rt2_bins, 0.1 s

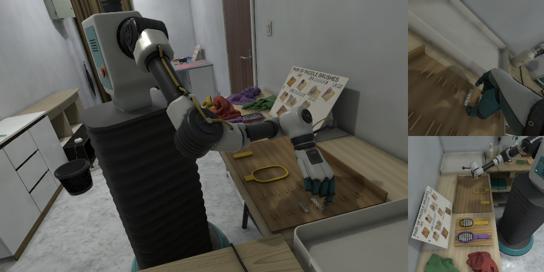R 253 -592 51, 0 0 -100, -44 -90 0, 36, tips 15 11 124, 15 82 126, 6 43 74, -10 40 66, -21 39 60. Base. Camera -270 -858 525, 48 77 -42, 80 -58 -14

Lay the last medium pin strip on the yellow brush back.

0 128 127 124 128 128 128 159 128 128 128 128 128 128 128 128 128 128 128 128 128 128 128 128 128 128
